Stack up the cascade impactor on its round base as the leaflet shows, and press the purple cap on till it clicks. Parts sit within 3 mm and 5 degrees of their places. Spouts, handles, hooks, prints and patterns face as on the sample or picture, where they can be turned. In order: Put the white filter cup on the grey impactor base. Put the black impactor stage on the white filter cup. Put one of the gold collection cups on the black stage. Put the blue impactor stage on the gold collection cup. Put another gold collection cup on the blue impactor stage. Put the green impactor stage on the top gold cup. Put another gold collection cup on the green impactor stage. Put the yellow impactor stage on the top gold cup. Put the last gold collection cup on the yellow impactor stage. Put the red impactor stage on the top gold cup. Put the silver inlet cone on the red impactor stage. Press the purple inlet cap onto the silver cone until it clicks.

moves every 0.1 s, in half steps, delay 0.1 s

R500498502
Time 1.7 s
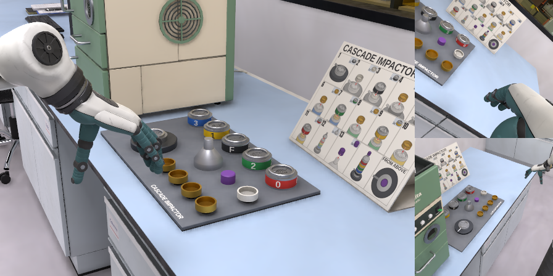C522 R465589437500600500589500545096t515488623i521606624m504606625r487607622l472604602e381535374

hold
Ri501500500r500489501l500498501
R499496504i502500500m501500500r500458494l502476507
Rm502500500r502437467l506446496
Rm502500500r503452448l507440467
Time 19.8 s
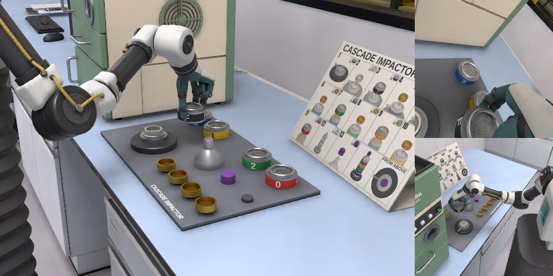C522 R485614574500600500544500590064t515507625i524586625m506587625r490542556l478541551e427589493

R401512512500498500500
R413522512
R435526508
R460522504
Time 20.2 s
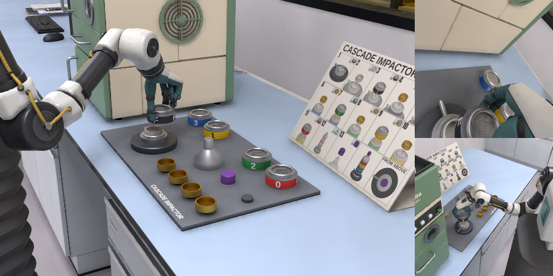C522 R467618576500600500543500590064t515507625i524586625m506587625r490543556l478541551e409596497

R482514503
R492506501
hold
hold
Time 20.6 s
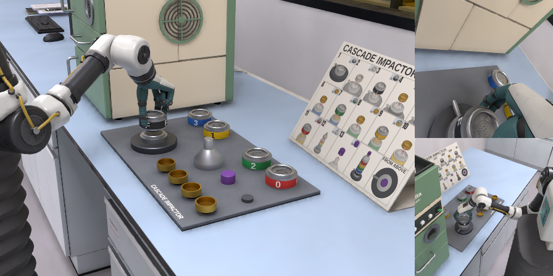C522 R465621576500600500543500590064t515507625i524586625m506587625r490543556l478541551e406597497

hold
hold
R498496502
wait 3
R498500502
R498504502
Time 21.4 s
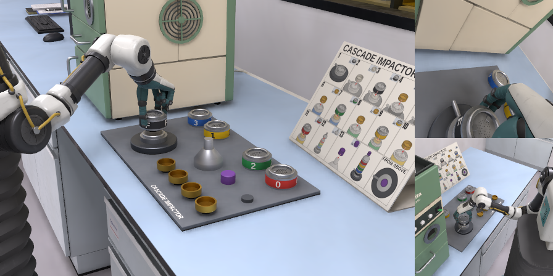C522 R465621577500600500543500590064t515507625i524586625m506587625r490543556l478541551e406597498

R498506502
R498506500
R498506500
R498508500
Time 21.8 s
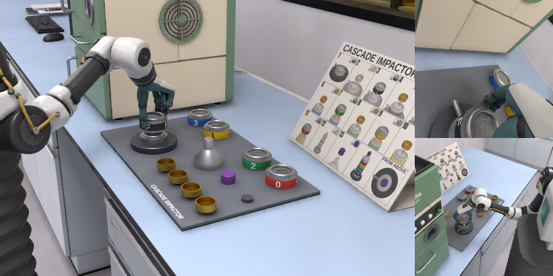C522 R465623577500600500543500590064t515507625i524586625m506587625r490543556l478541551e406597498

R498508500
R498508500
R498508500
R498508500
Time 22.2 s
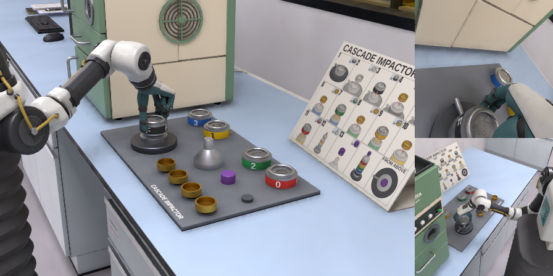C522 R465625577500600500543500590064t515507625i524586625m506587625r490543556l478541551e405597497

R498506500
R498506500
R498504500
hold
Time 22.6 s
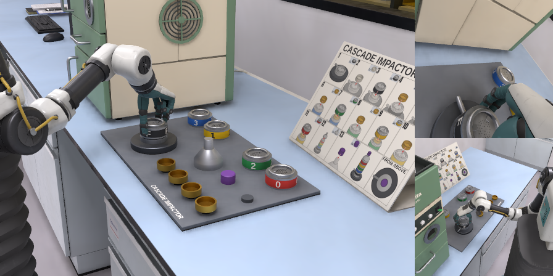C522 R465627577500600500543500590064t515507625i524586625m506587625r490543556l478541551e405597497

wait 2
R498500502t501519499i499490500m500489499
Rt500506500i500497500m500496500
Rt500499500i500501500m500501500
Rt500497500i500503500m500503500
Rt500496500i500505500m500505500
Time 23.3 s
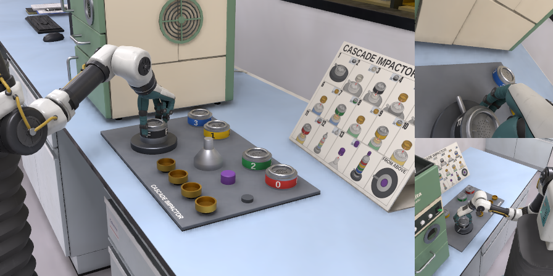C522 R465627577500600500543500590068t515505625i524587625m506588625r490543556l478541551e405597497

R498498500t500492500i500510500m500509500r500498504l500500503
Rt500494500i500507500m500507500r500499503l500499503
Rr500498506l501498506
R498494500r500499504
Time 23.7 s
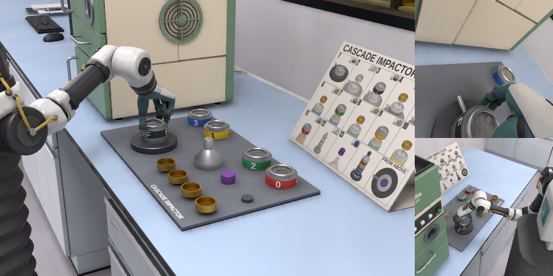C522 R465627577500600500543500590084t515497625i524596625m506596625r490542559l478541554e405597497

R498484500r500500504l500500503
R500470500r500500502l500500502
R501458496r500500502
R502452488500502500500
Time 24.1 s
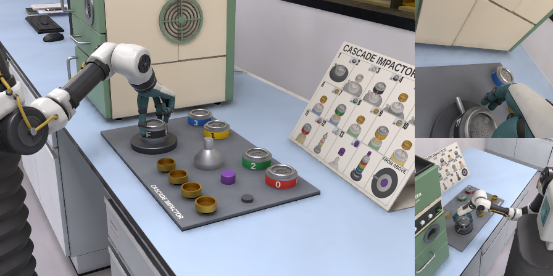C522 R465624577500600500543500590085t515497625i524596625m506597625r490541564l479539558e406597497

R508456464500504500500r500500502l500500501
R516464437500506502500r500499501
R524480411500508500500r500499501
R527496401500510500500
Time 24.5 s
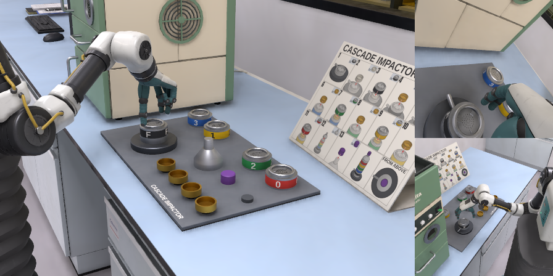C522 R468616567500600500546500589085t515497625i524596625m506597625r490540566l478539560e416593480

R526518399500512500500
R523534405500512500500
R520548420500508500500
R516552437500506500500
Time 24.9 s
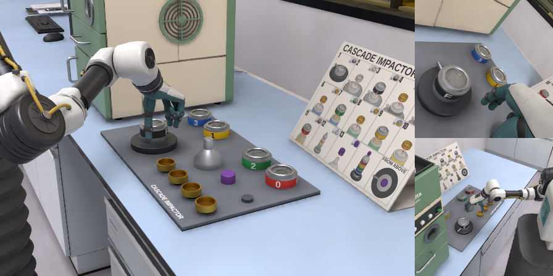C522 R473621547500600500553500585085t515497625i524596625m506597625r490540566l478539560e427574452

R512546460500506500500
R505532479
R501516494
hold
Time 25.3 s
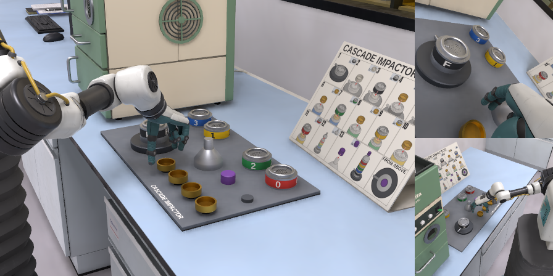C522 R475630539500600501555500583085t515497625i524596625m506597625r490540566l478539560e426571447

hold
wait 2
R500508502t500505500i500494500m500494500
R500518502498500500500t500511500i500488500m500488500
R498520502t500510500m500489500
